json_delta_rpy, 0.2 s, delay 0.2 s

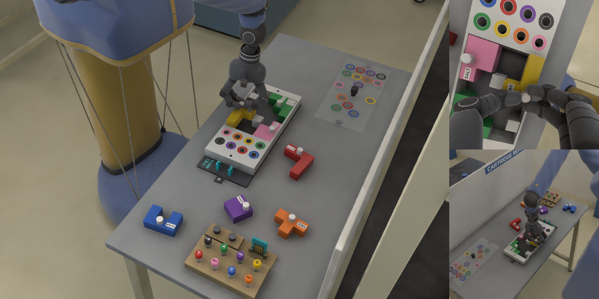R 534 -19 913, -2 -9 -100, -90 -44 6, 3, tips 0 -15 158, 15 12 160, -15 8 160. Base. Camera 1201 -902 1916, -43 52 -74, 76 65 1

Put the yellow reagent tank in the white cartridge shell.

{"arm": {"position": {"x": 0.1, "y": -0.2, "z": -6.7}, "grip": 0.00}}
